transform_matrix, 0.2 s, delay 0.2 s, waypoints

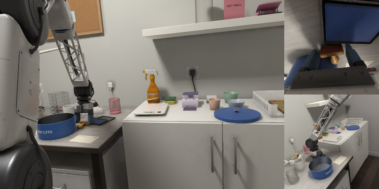R 814 337 29, -21 1 -98, -5 -100 0, 75. Camera -171 -313 375, 94 27 -19, 26 -96 -8
matrix: 0.977 -0.049 -0.208 0.814 -0.047 -0.999 0.011 0.337 -0.208 -0.001 -0.978 0.029; gripper: 0.075

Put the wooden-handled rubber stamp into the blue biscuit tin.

matrix: 0.977 -0.049 -0.208 0.814 -0.048 -0.999 0.011 0.336 -0.209 -0.001 -0.978 0.029; gripper: 0.035
